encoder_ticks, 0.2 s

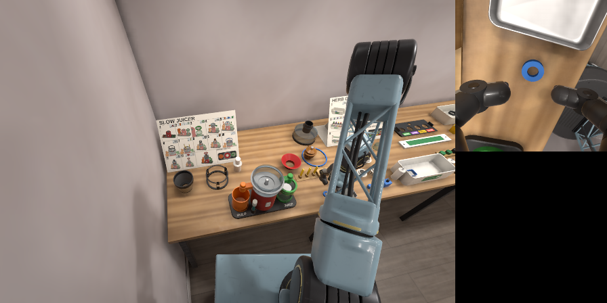R joints 17 53 -19 112 42 23 87, 556 -317 56, -1 0 -100, -92 -40 0, 44, tips 0 -35 158, 30 121 161, 0 33 160, -30 125 156. Torso joints 597. Base. Camera 18 203 985, 65 0 -76, -1 -100 0
2243,2647,1832,3324,2529,2306,3042,44,0,-35,158,30,121,161,0,33,160,-30,125,156,597,0,0,2048

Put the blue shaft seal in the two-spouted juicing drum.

2264,2665,1856,3320,2542,2281,3023,45,0,-35,158,30,124,157,0,33,160,-30,124,157,597,0,0,2048
